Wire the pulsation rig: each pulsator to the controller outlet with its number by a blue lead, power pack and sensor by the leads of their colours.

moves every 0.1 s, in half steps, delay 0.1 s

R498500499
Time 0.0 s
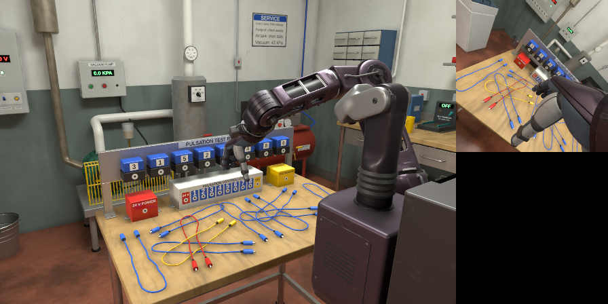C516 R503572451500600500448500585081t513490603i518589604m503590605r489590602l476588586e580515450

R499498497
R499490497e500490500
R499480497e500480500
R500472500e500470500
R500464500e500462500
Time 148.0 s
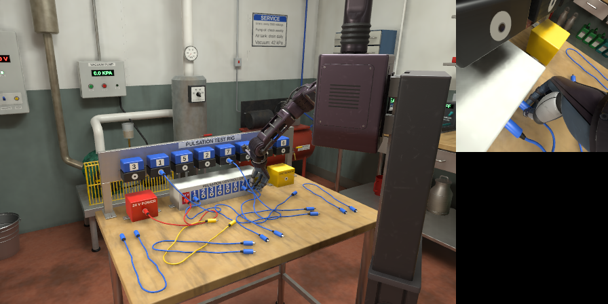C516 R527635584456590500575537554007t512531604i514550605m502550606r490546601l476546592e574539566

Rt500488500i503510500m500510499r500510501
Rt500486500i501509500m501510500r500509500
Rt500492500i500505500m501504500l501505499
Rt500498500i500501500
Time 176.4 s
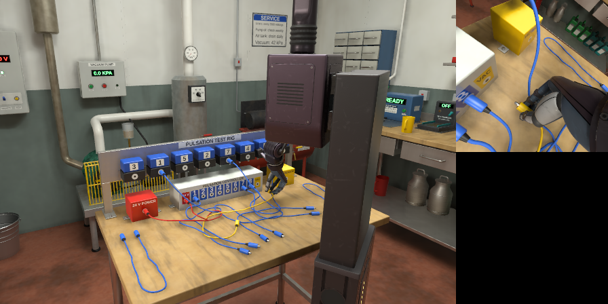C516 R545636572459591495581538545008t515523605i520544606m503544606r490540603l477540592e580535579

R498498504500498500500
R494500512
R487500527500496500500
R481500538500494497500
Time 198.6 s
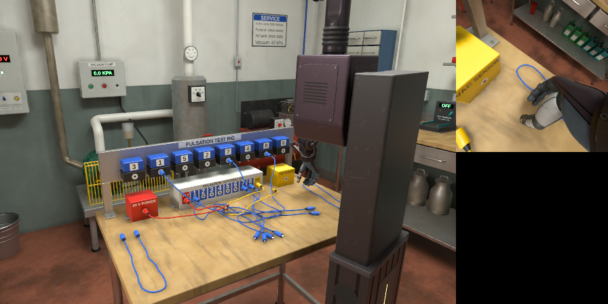C516 R582631590460592497581537546028t513519605i518560605m503559605r490560602l477562592e624533576

R501486493
hold
R500498497
hold
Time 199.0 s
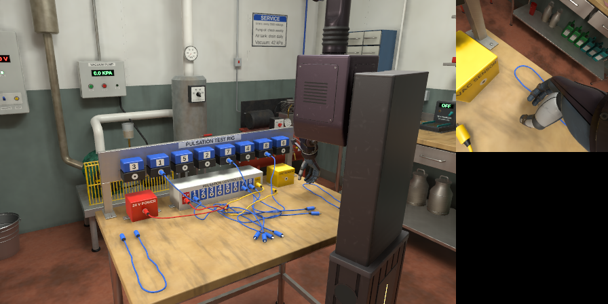C516 R583630589460591496581537546028t513519605i518560605m503559605r490560602l477562592e626532575

hold
R501498496t500501500i500498500m500499500r500498500l500499500
R502496491
R507492482r500499500
R512486473
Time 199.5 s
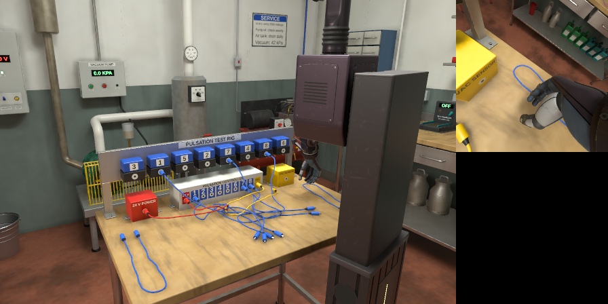C516 R583629587460592496581537545026t513520605i518558605m503558605r490558602l477561592e627531575

R518480463
R517478454500496500500
R504476449498488499500
R482476449498478499500
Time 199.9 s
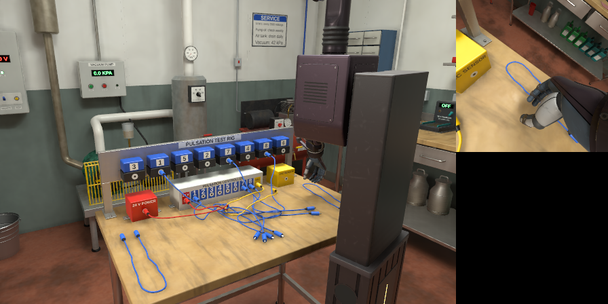C516 R586624578460592495579537548025t513520605i518558605m503558605r490559602l477561592e632529572

R450476451498462499500
R420476452497450497500
R398474455495440496500e432512532
R388474454497434497500e414510535
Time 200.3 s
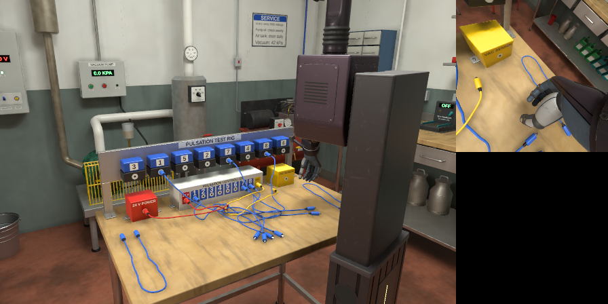C516 R572619568466592480559537571025t513520605i518558605m503558605r490559602l477561592e624532576

R385474454501432496500
R386474453502434494500
R384474452506434492500
R381474449511432493500e354484514
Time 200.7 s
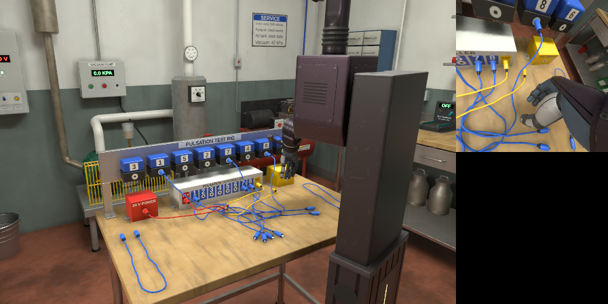C516 R549614558483594469520534592025t513520605i518558605m503558605r490559602l477561592e600534582

R383474448517432496500e334458503
R386474450520434498500e351466486
R395482455518440500500
R401494460517444501500
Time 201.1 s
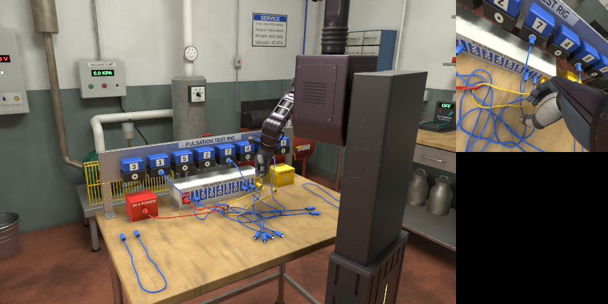C516 R525609548499597477474522594025t513520605i518558605m503558605r490559602l477561592e569528580

R420520478514456501500
R439546496509470502500
R460568511505484504500
R476578517
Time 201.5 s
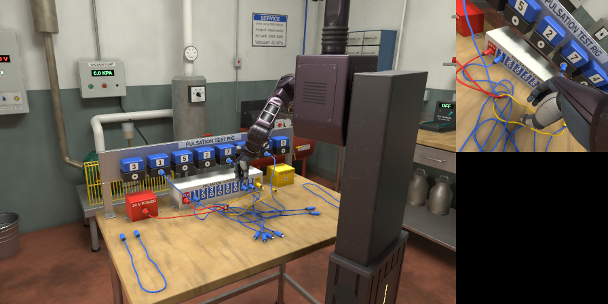C516 R511618547503599485452514587025t513520605i518558605m503558605r490559602l477561592e558533575

R489568514
R496550507500500500500
R500528503
R500514500
